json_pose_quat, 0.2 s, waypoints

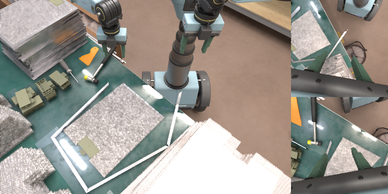R 314 -381 204, 4 -2 -100, 6 100 -1, 63. L 433 -88 350, 3 -6 -100, -7 100 -6, 66. Camera 920 -262 842, -52 1 -86, 2 100 0
{"right": {"position": [0.314, -0.381, 0.204], "rotation": [0.021, 0.029, 0.999, -0.007], "gripper": 0.063}, "left": {"position": [0.433, -0.088, 0.350], "rotation": [0.012, -0.035, 0.999, -0.030], "gripper": 0.066}}

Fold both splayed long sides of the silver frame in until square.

{"right": {"position": [0.319, -0.392, 0.204], "rotation": [0.055, 0.077, 0.995, -0.017], "gripper": 0.032}, "left": {"position": [0.460, -0.105, 0.339], "rotation": [0.029, -0.091, 0.993, -0.073], "gripper": 0.026}}
